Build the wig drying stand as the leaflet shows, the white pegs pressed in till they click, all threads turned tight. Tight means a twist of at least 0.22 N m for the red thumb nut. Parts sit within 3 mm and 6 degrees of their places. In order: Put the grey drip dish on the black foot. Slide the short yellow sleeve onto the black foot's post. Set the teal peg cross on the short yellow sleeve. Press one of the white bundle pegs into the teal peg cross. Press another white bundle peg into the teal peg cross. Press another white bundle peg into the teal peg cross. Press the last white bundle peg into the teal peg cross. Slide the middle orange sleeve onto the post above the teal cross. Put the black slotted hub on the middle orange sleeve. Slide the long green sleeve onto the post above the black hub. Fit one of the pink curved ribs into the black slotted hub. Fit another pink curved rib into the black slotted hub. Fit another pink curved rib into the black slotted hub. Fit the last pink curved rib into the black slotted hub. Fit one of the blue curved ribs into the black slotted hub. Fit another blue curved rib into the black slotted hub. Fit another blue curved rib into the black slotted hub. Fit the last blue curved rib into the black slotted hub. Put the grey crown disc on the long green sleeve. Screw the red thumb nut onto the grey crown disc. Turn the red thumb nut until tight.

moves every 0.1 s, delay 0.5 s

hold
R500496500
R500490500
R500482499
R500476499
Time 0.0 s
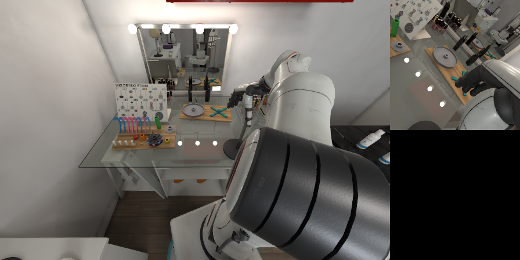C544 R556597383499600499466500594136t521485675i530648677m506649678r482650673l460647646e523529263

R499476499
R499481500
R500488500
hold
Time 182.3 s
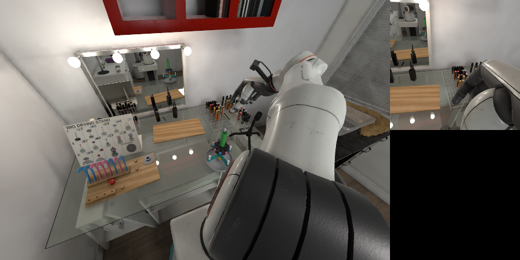C544 R545584383452587510518498598029t522531676i522602678m509561605r486557593l470555584e518530256

hold
hold
hold
R499499499
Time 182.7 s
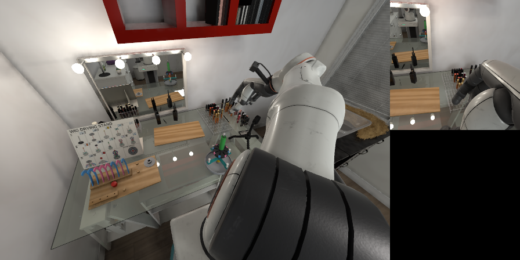C544 R545586383452587510518498598029t522531676i522602678m509561605r486557593l470555584e518530256

B499495500
B497482501
B495469502
R505500501 B494463503
B495470502
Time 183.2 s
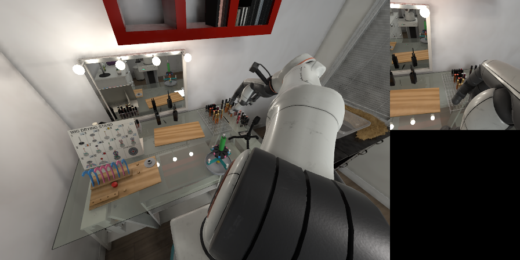C544 R545585383452587510518498598029t522531676i522602678m509561605r486557593l470555584e518530256

B497484501
hold
hold
hold
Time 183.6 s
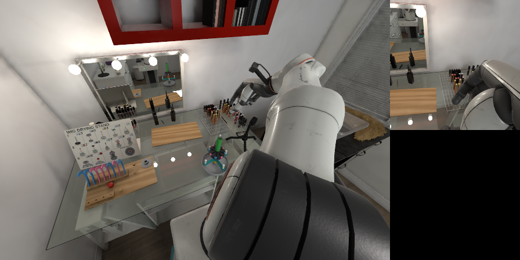C544 R545586383452587510518498598029t522531676i522602678m509561605r486557593l470555584e518530256

hold
hold
hold
hold
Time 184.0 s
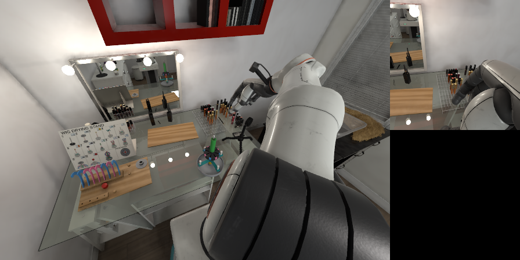C544 R545585383452587510518498598029t522531676i522602678m509561605r486557593l470555584e518530256

R493503499500498500500t500504500i500497500
R484507499500495499500t500510500i500491500
R472512499500491498500t500511500i500489500
R460517498500488498500t500511500i500489500
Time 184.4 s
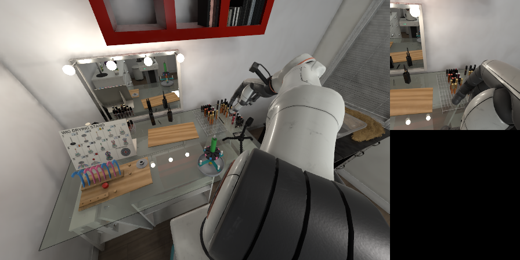C544 R545585383452587510518498598029t522531676i522602678m509561605r486557593l470555584e518530256

R449522497500485498500t499510500i500489500
R442525496501482498500t500502499i500497499
R440526497501481498500t501512496i502487496m500500497r500500497l500501497
R439526497501481498500t500502500i500498500m500501500r500500501l500500501
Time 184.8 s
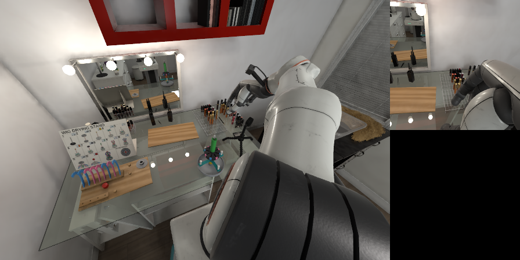C544 R538589383453588507510498599017t522540677i522594678m509561605r486557593l470555584e518530255

R440526497502482498500t500505499i500495499m500500499r500500499l500500499
R439527496502482498500t501512496i502489496m500500497r500500497l501500498
R439526496502482499500t500498501i500502501m500500501r500500501l500500501
R439526496502481499500t500503500i500497500m500500499r500500501l501500500
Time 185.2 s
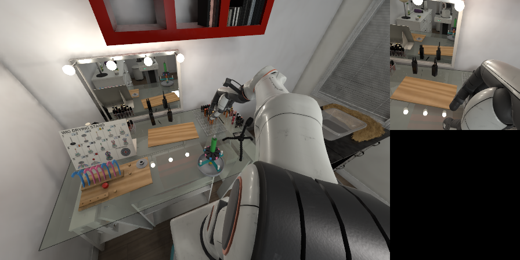C544 R514600381456590495484498599003t522548675i523584677m509562605r486557593l470556584e522530254

R439527496503481499500t499492503i498509503m500500503r500500503l500500502
R439526496503482500500t500500501i499500500m500500501
R438526495503482500500t499495502i499505502m500500502l500500501
R440525495503483500500t500498501
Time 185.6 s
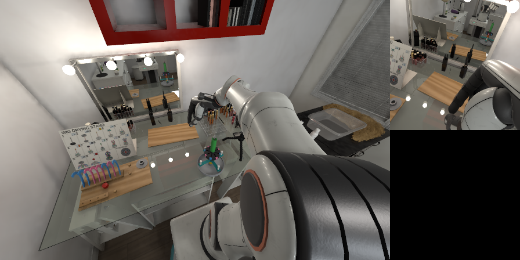C544 R488612378463592485457498590000t522557673i524576675m509562603r486557591l470556582e527529260

R439525496503482500500
R439526496503482501500
R439526495503482501500
R440526495504482501500
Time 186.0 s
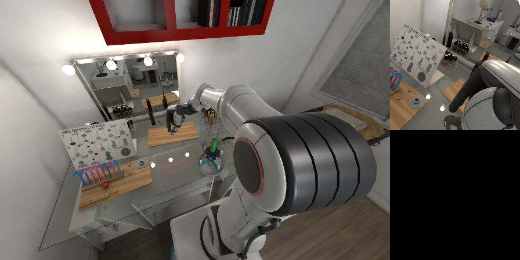C544 R461624376472594478432497574000t521552676i523581677m509562605r486557594l469556584e526529274

R438526495504482501500
R439525495503483501500
R439525494503482502500
R439525494503482502500
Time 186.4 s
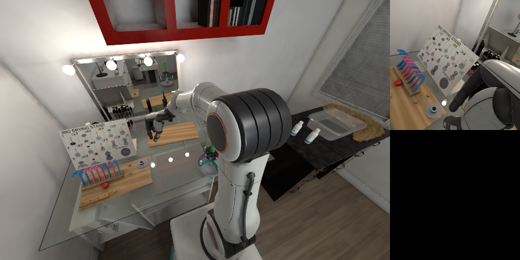C544 R435636373481595474414497551001t521550677i522583678m509562606r486557594l470556585e517532292

R439526495504482502500
R440526495504482503500
R442525494503483503500
R444523495503484503500
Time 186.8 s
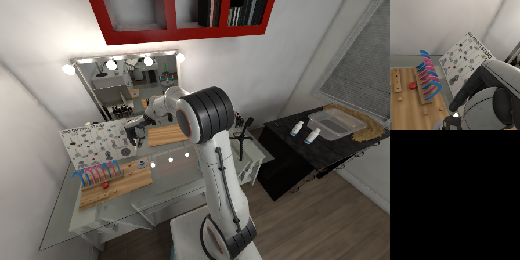C544 R409648371490596474403496525001t521550677i522583678m509562606r486557594l470556585e502542308

R452520495503486503500
R458518496502488503500
R467514497502490502500
R477510498502493502500
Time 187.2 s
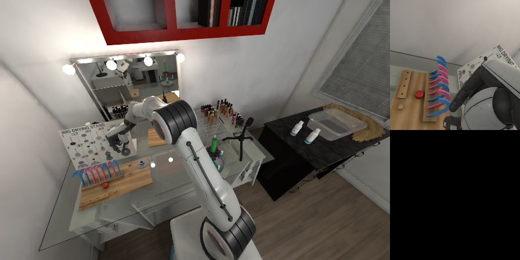C544 R383660368496597476400495496001t521550677i522583678m509562606r486557594l470556585e483559319

R487504499501497502500
R496500500500499502500
hold
hold
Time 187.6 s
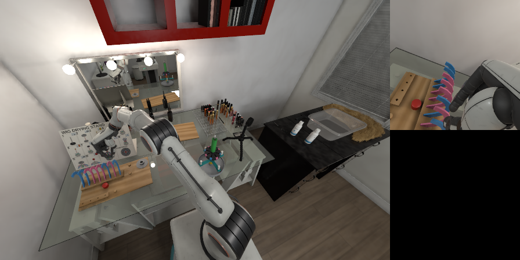C544 R364669366500598479403495476001t521550677i522583678m509562606r486557594l470556585e469581325

R501499500
R502500499
R503501496
R504503494
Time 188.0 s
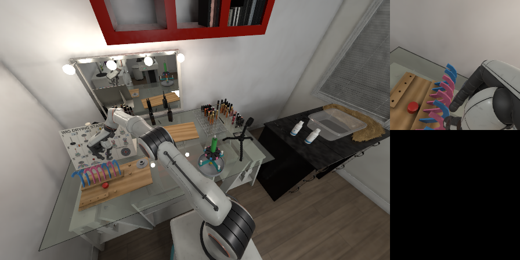C544 R360670366499598479404493472001t521550677i522583678m509562606r486557594l470556585e466586326

R505506491
R505509491500501500500
R504510493
R503511495
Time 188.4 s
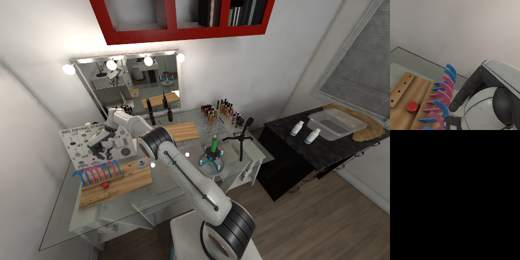C544 R361670366499598479404493473001t521550677i522583678m509562606r486557594l470556585e467585325

R502510497
R501507498
R501504498
R501501499
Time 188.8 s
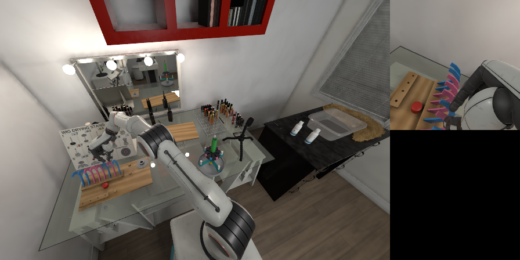C544 R362674362498598479404493474001t521550677i522583678m509562606r486557594l470556585e467582324

hold
Rt500504500i500497500
Rt500506500i501495500
Rt500506500i501494500
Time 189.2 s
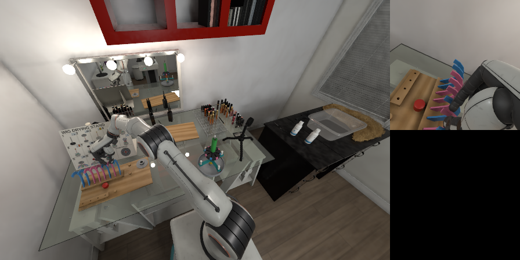C544 R362678362499598479404493474001t521550677i522583678m509562606r486557594l470556585e467583324

Rt500505500i501494500
Rt500501499i500498499
Rt501512495i502488495m500500498r500500498l501500498
Rt502523490i504478490m500499495r500500496l501500496
Rt503531487i505471487r500500496
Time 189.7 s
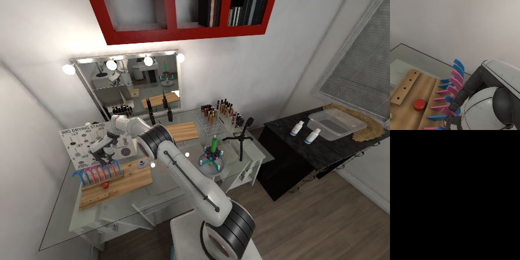C544 R362678362499598479404493474000t521554677i523580679m509562606r486557594l470556585e467583324

Rm500500495r500500496l501501496
Rt503529488m500500495r500500496l501501496
Rr500501496
Rm500500496r500501496l500501497
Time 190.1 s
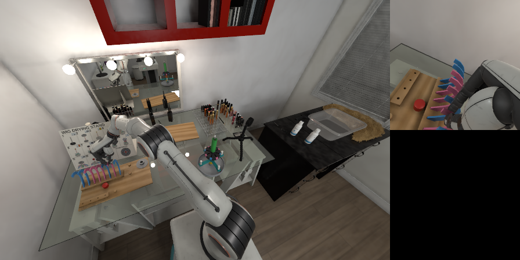C544 R362678362499598479404493474000t522556676i523577678m509562605r486557593l470556584e467583324

R502498499m500500496r500501496l500501497
hold
Rt503528488m500500496r500501496l500501497
hold
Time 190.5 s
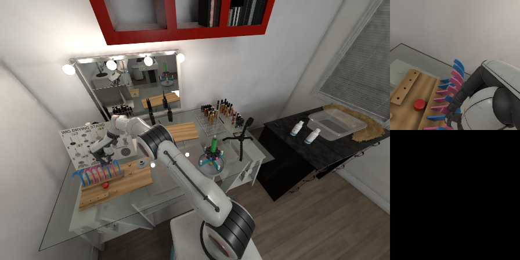C544 R362678362499598479404493474000t522558676i526577678m509561598r486557587l470557578e467583324

Rm500501497r499502498l500501498
R501497499
R501495499m500502498r499502499l500501499
R501490499
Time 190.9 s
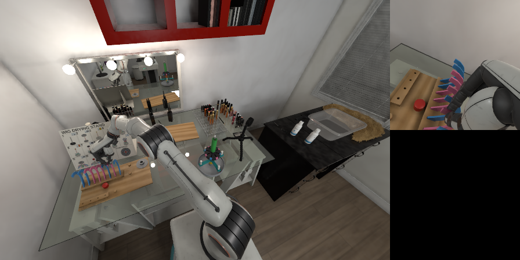C544 R362678362498598479404493474000t522557676i526577678m509561593r486558583l470558575e467582324

R501483500
R501476500
R502472500
R502475500
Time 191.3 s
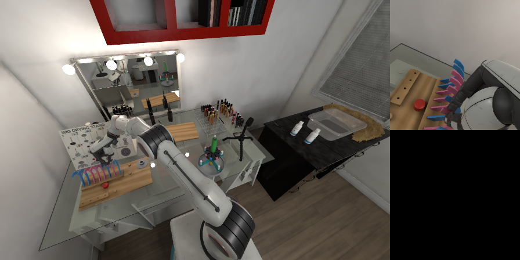C544 R362678362498598479404493474000t523557676i526577678m509562590r486560580l469559573e467582324

R501480500
R501487499500500500500
Rt504528488r500501499
hold
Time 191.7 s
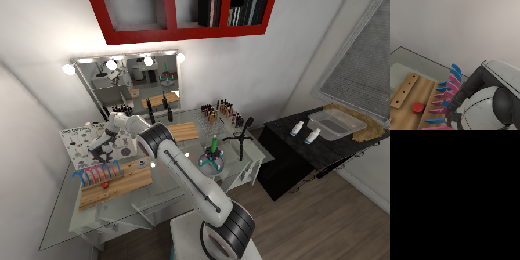C544 R362670362498598479404493474000t523557676i526577678m509564589r485560580l469560572e468578323

hold
hold
R502491499
R502481499
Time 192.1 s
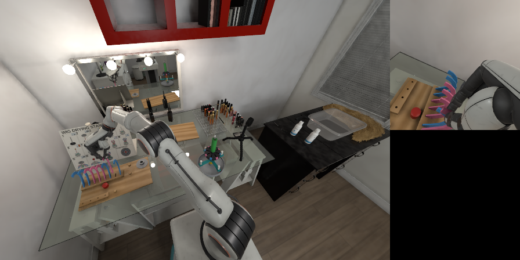C544 R362663362498598480404493474000t523557676i526577678m509564589r485561580l469560572e469576322

R501465500
R502453500
R505444500
R511443501
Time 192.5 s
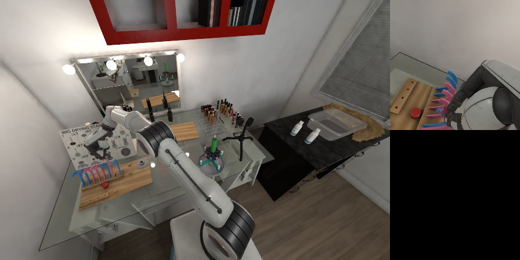C544 R362662362498598479404493474000t523557676i526577678m509564589r486561579l469560572e469576322

R523452504500500500500t505528488i503471486
R537466507
R551481511500500500500
R561493513501500500500i505472487
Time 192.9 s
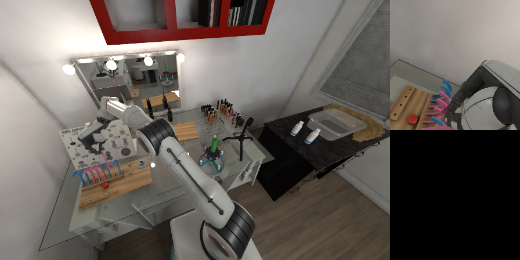C544 R362644362498598480404493474000t523557676i526577678m509564589r486561579l469560572e472571320

R567499514
R568500515500499499500
R569500515500499499500
R569501515
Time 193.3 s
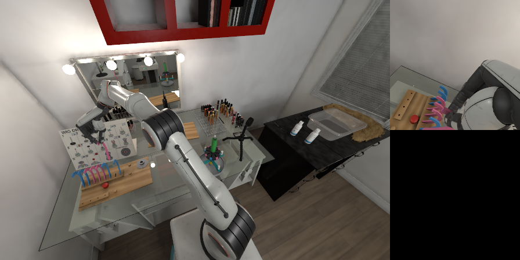C544 R377628366497598481404492474000t522557676i523577678m509564589r486561579l469560572e482558317

R570500515501500498500
R568500515
R569500515500499499500
R568501515500499499500
